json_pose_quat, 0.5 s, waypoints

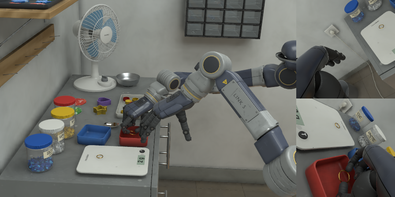R 662 -63 828, 25 3 -97, 75 63 21, 12, tips 17 27 106, 18 65 108, 6 44 64, -10 42 57, -22 41 52. L 539 255 989, 0 0 -100, -100 0 0, 96, tips 15 12 123, 21 -106 124, 4 -106 125, -13 -107 122, -28 -104 102. Camera 553 1213 1481, 4 -93 -37, -100 -5 2
{"right": {"position": [0.662, -0.063, 0.828], "rotation": [0.108, 0.426, 0.896, 0.066], "gripper": 0.012, "thumb": [0.017, 0.027, 0.106], "index": [0.018, 0.065, 0.108], "middle": [0.006, 0.044, 0.064], "ring": [-0.010, 0.042, 0.057], "little": [-0.022, 0.041, 0.052]}, "left": {"position": [0.539, 0.255, 0.989], "rotation": [0.001, 0.707, -0.707, -0.001], "gripper": 0.096, "thumb": [0.015, 0.012, 0.123], "index": [0.021, -0.106, 0.124], "middle": [0.004, -0.106, 0.125], "ring": [-0.013, -0.107, 0.122], "little": [-0.028, -0.104, 0.102]}}

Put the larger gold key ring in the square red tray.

{"right": {"position": [0.662, -0.062, 0.807], "gripper": 0.008, "thumb": [0.017, 0.029, 0.105], "index": [0.018, 0.061, 0.106], "ring": [-0.011, 0.042, 0.057], "little": [-0.021, 0.040, 0.052]}, "left": {"rotation": [0.001, 0.707, -0.707, 0.000]}}
